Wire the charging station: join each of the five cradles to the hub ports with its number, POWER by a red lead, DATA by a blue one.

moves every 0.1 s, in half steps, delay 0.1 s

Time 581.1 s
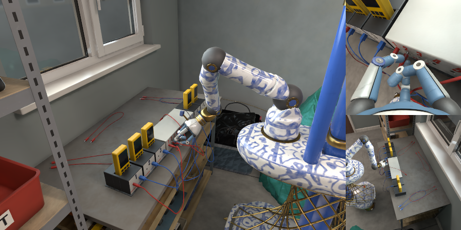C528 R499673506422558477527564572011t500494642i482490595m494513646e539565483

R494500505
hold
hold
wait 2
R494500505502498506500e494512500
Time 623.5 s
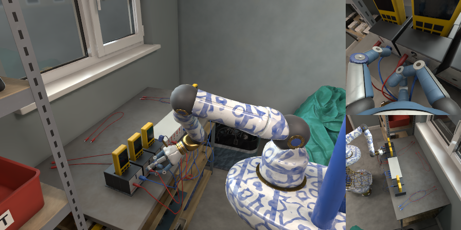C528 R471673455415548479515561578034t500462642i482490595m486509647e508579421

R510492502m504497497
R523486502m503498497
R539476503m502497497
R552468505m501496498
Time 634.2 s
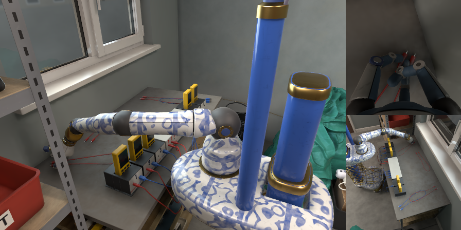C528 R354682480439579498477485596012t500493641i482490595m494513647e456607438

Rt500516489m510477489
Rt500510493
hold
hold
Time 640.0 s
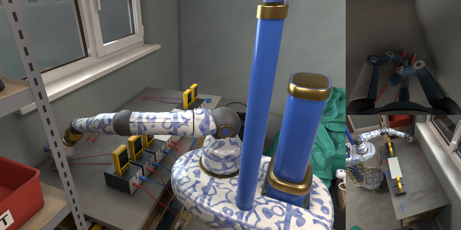C528 R354682480439579498477485596012t500488642i482490595m495509646e456607438

Rt500524486m501482493
Rt500518488m506479490
Rt500513492m510478489
Rt500507494m509478489
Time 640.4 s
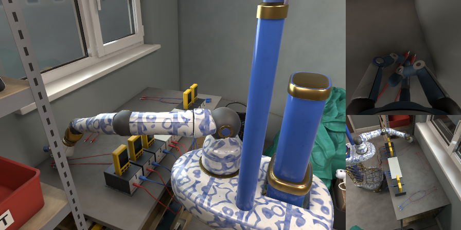C528 R354682480439579498477485596011t500494642i482490595m494513646e456607438

hold
hold
hold
hold
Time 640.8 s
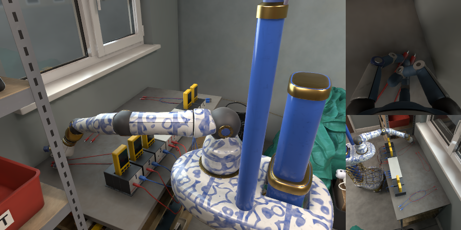C528 R354682480439579498477485596011t500492642i482490595m496511644e456607438

hold
Rt500491500m499488500
Rt500488499m500483499
Rt500487500m501482498
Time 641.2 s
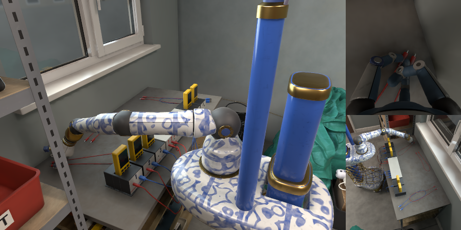C528 R354682480439579498477485596012t500486643i482490595m497507644e456607438

Rt500487499m500483497
Rt500487498m497487498
Rt500488498m494493500
Rt500488497m492504502
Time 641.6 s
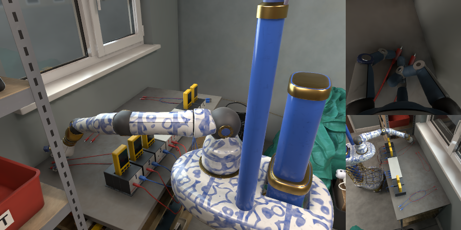C528 R354682480439579498477485596025t500468641i482490595m498491642e456607438

hold
Rt500506501m500517502
Rt500508502m499518503
Rm499518503
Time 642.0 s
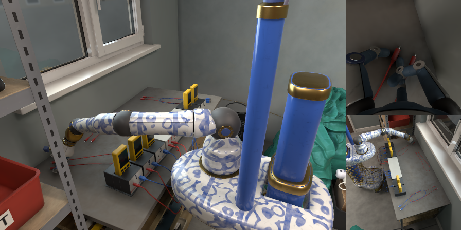C528 R354682480439579498477485596025t500464640i482490595m495501644e456607438

Rm501504501
Rm501494499
Rm501491499
R500498500m501493499
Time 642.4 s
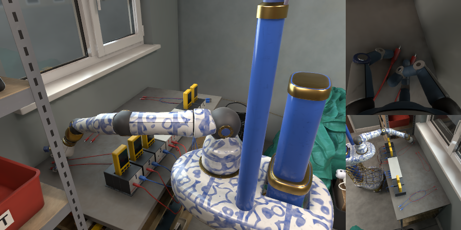C528 R354682480439579498477485596025t500468641i482490595m495507645e456607438

R500494500
R500494500
R500496500
hold
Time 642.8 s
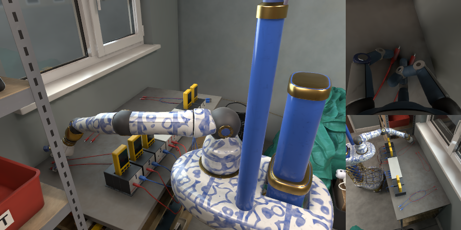C528 R354681480439579498477485596022t500468641i482490595m496503644e456607437

hold
Rt500497500
Rt500496500
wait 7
R500502500
R500504500
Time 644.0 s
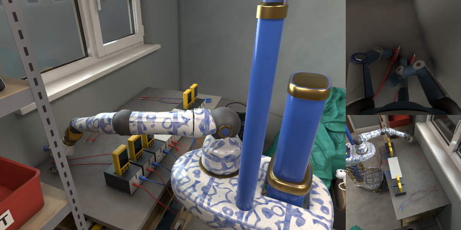C528 R354681480439579498477485596025t500464641i482490595m496503644e456607438

R500504500
R500502500
Rt500502498
hold
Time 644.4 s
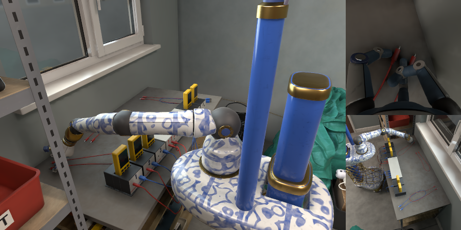C528 R354682480439579498477485596024t500465640i482490595m496503644e456607438

hold
R500500500
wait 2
R500494500
R500488500
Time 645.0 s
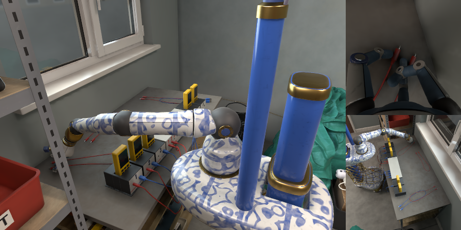C528 R354682480439579498477485596023t500466639i482490595m496502644e456607438

R500482500
R500480500e499492493
R500486500e499496496
Re499500498
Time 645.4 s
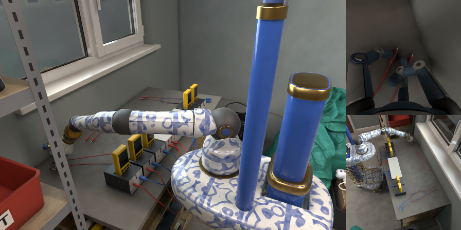C528 R354678480439579498477485596023t500466639i482490595m496502644e456605437

hold
hold
Rt500498501
Rt500497502
hold
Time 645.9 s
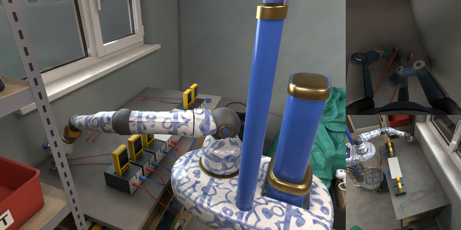C528 R354678480439579498477485596025t500464641i482490595m496502644e456605437

Rt500498501
Rt500499501
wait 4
R502502493500498500500
R502504490498496501500
R502510493
R500514497
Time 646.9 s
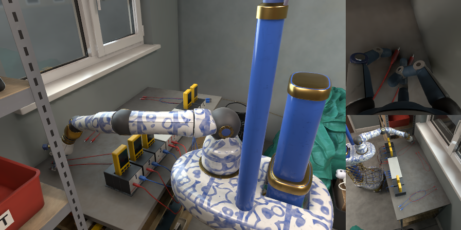C528 R354679479438579496475485596026t500463641i482490595m496502644e456605436

R500514500
R500510500
hold
Rt500500499
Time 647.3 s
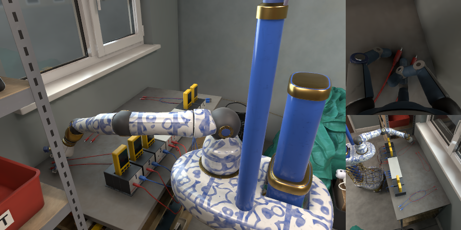C528 R354681479438579496475485596025t500463641i482490595m496502644e456607437

Rt500501498
hold
R500500500
hold
R501502502
hold
R500500500
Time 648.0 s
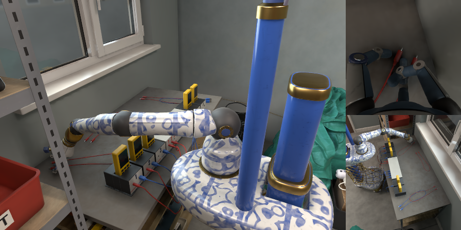C528 R354682479438579496475485596025t500464639i482490595m496502644e456607437

hold
Rt500500499
hold
hold
Rt500496502
hold
Rt500496502
Rt500497501
Rt500498500
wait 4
Rt500513499
Rt500515499
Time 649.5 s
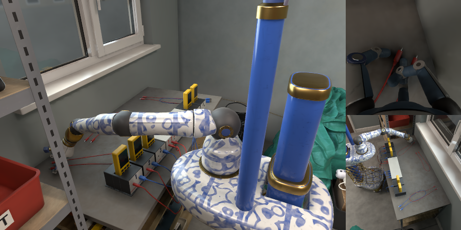C528 R354682479438579496475485596026t500461640i482490595m496502644e456607437

hold
hold
Rt500502500
hold
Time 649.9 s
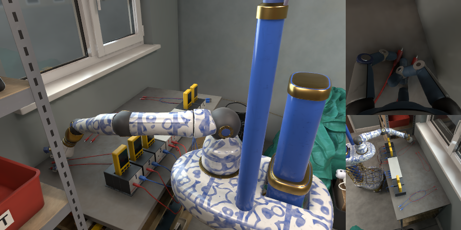C528 R354682479438579496475485596017t500476639i482490595m496502644e456607437

hold
hold
hold
Rt500514502
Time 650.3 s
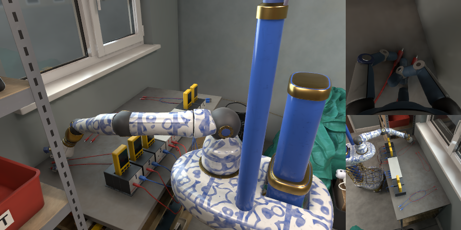C528 R354682479438579496475485596016t500477639i482490595m496502644e456607437

hold
Rt500515501
Rt500518496m500495498
Rt500521491m502489496
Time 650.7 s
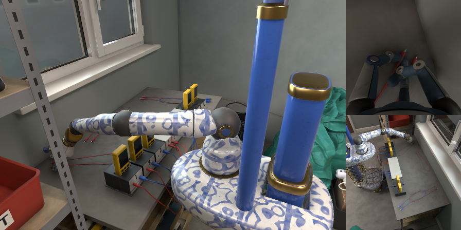C528 R354682479438579496475485596012t500488642i482490595m495508646e456607437

Rt500524485m504482493
Rt500522486m508478490
Rt500519488m510478489
Rt500516490
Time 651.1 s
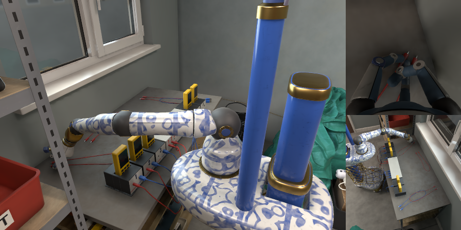C528 R354682479438579496475485596011t500494643i482490595m495513646e456607437

hold
hold
R504482502
R510460502
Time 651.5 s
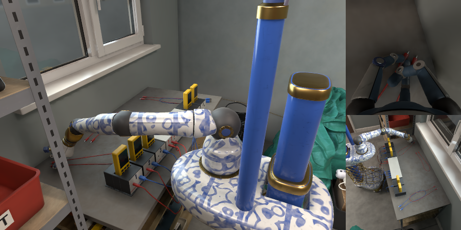C528 R354681479438579496475485596011t500494643i482490595m495513646e456605436

R514446501
R516444500e499460474
R511454501e501468480
R507466499e501474492
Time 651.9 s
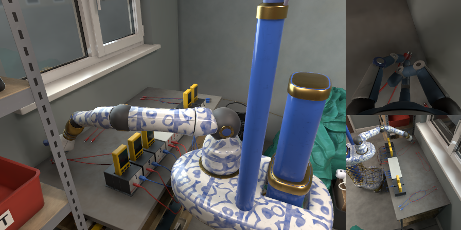C528 R357670479438579496475485596011t500494643i482490595m495513646e456596431

R504482502e500488497
hold
hold
R522496513499502498500
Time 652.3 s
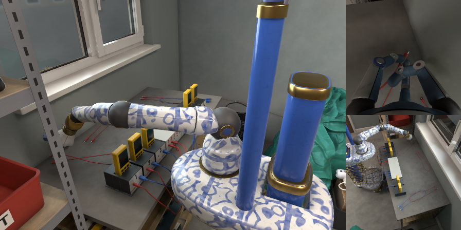C528 R358667479438579496475485596011t500494643i482490595m495513646e456595431

R546490529496504498500
R570484545492504497500
R588484556489506496500e509458511
R599482566489508496500e510460518
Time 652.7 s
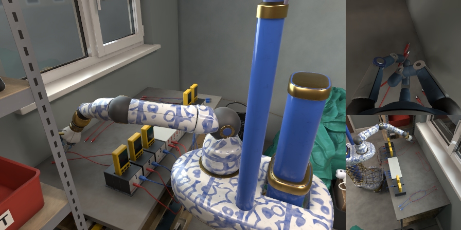C528 R369665486439579494478490597011t500494643i482490595m495513646e457587432

R603480567487508498500e513458528
R606480568487508498500e515458539
R607482569487508498500e515468545
R607482569486508496500e516476549
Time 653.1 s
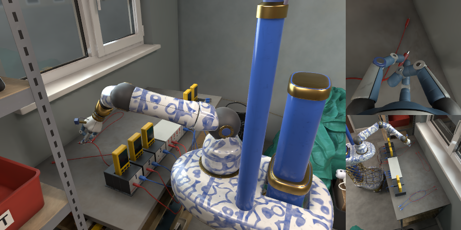C528 R392661500439579491484499599011t500494643i482490595m495513646e460578439

R605482570486508496500e519478555
R605482570487508498500e522480560
R607482569487508498500e525484563
R607482566487506498500e526490564
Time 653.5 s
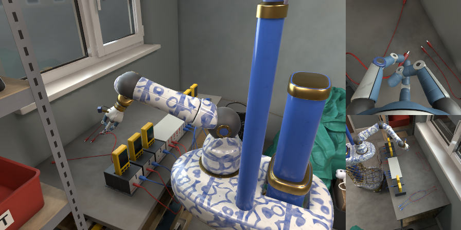C528 R415657515440579488491508599011t500494643i482490595m495513646e465574451

R607484566487508500500e530494569
R607484566487508500500e534498573
R607484563487508500500e537502574
R610486561489508499500e541504573
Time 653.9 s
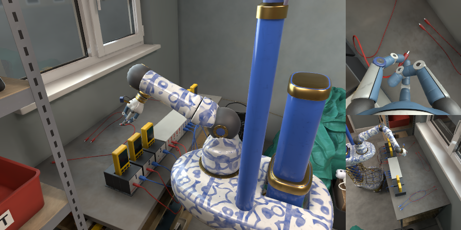C528 R438653529439577484497518598011t500494643i482490595m495513646e472573467

R612488557487508500500e547506573
R614490553487508500500e551508572
R617492544487506500500e555508567
R620492532489506502500e555508561
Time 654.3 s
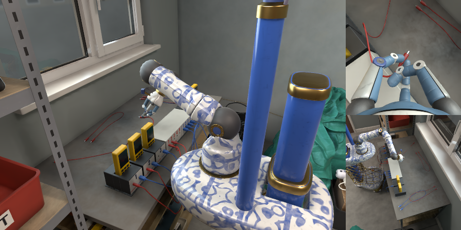C528 R463651541437575481502527596011t500494643i482490595m495513646e483574482

R622494519489508502500e563496554
R625496504489508502500e570482548
R624498491489508502500e578474541
R621502478489506502500e578474536
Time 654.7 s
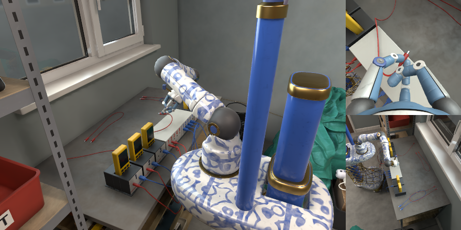C528 R490650543434572478508535593011t500494643i482490595m495513646e498571492

R619510466489506502500e576480530
R610522450489506502500e569486525
R597534435487508503500e564490522
R568548420483510504500
